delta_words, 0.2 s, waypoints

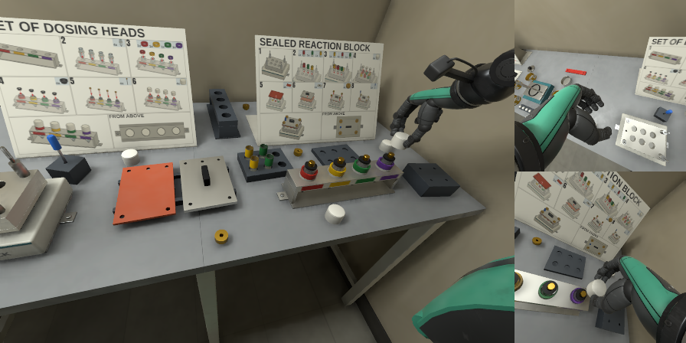R 363 245 431, 0 100 1, 0 -1 100, 29, tips 14 25 124, 24 69 125, 6 71 126, -10 43 56, -22 42 51. L -565 54 212, 35 93 11, 80 -23 -55, 44, tips 15 -17 124, 21 -76 125, 4 -76 125, -12 -76 122, -28 -78 110. Base. Head -26 30. Camera 391, 7 67 74, 99 -10 0

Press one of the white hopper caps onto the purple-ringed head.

R left 13 down 6 near 13 tipnear 1 ccw 2 close 15t501514497i499495499m500492498r500500500l501499501 L right 0 close 1t500501500m500500500r500500500l500500500 B500500500
